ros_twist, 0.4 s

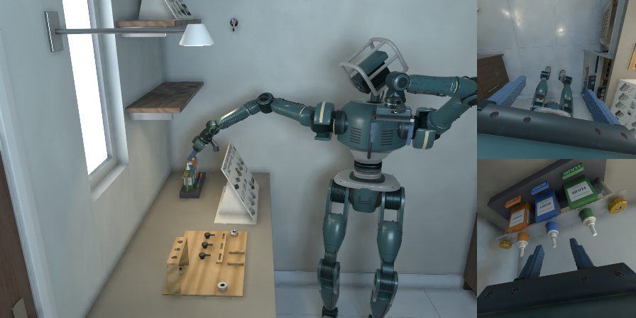R 58 -895 979, 6 -59 -80, 99 11 0, 50. L 411 67 1261, 0 0 -100, 0 -100 0, 110. Base. Camera 1874 10 1683, -89 -31 -34, -33 94 -1

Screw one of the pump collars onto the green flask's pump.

right_twist: {linear: {x: 0.182, y: 0.065, z: 0.113}, angular: {x: 0.19, y: 0.02, z: -0.02}}
right_gripper: {position: 0.050}
left_twist: {linear: {x: 0.000, y: 0.000, z: 0.000}, angular: {x: 0.00, y: 0.00, z: 0.00}}
left_gripper: {position: 0.110}
cmd_vel: {linear: {x: 0.000, y: 0.000}, angular: {z: 0.000}}
